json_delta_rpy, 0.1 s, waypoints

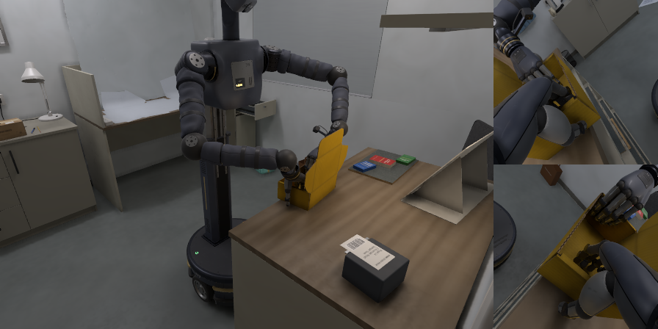R 490 -104 838, 2 -2 -100, -19 98 -2, 70, tips 15 5 124, 21 89 125, 4 90 125, -13 90 122, -27 90 109. L 443 83 856, -2 -18 -98, 9 98 -19, 15, tips 15 -32 123, 21 -63 126, 3 -61 125, -12 -58 122, -28 -59 109. Base. Camera 1060 -906 1442, -65 63 -43, 70 71 -1

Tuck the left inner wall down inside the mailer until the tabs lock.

{"right": {"position": {"x": -1.9, "y": -4.1, "z": -15.7}, "rotation": {"roll": -2.8, "pitch": 0.5, "yaw": 0.0}, "thumb": {"thumb_x": 0.1, "thumb_y": -0.1, "thumb_z": 0.0}, "index": {"index_x": 0.3, "index_y": -2.4, "index_z": 1.0}, "middle": {"middle_x": -0.2, "middle_y": 3.5, "middle_z": 2.3}, "ring": {"ring_x": 0.0, "ring_y": 0.2, "ring_z": 0.0}, "little": {"little_x": -0.3, "little_y": 1.6, "little_z": 0.3}}, "left": {"position": {"x": 1.9, "y": 1.1, "z": -1.2}, "rotation": {"roll": 0.1, "pitch": 0.1, "yaw": 0.1}, "grip": 0.00, "thumb": {"thumb_x": 2.0, "thumb_y": -26.0, "thumb_z": -10.0}, "index": {"index_x": -1.0, "index_y": 18.0, "index_z": -7.0}, "middle": {"middle_x": 1.0, "middle_y": 10.0, "middle_z": -4.0}, "ring": {"ring_x": -0.3, "ring_y": 3.4, "ring_z": -1.4}, "little": {"little_x": 0.0, "little_y": 1.0, "little_z": 0.0}}}
